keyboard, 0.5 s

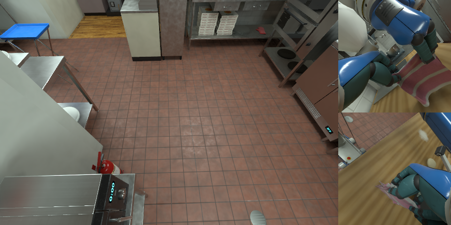R 2113 686 -708, 1 90 -44, -3 44 90, 0, tips 15 39 123, 21 53 125, 4 51 124. L 2210 685 -707, 2 88 -47, -3 47 88, 0, tips 17 -39 123, 22 -53 125, 4 -51 124. Base. Camera 838, 0 83 56, 100 1 0

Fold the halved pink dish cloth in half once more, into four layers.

R> a2 f46 w57 i2 L> a2 f46 w57 i2
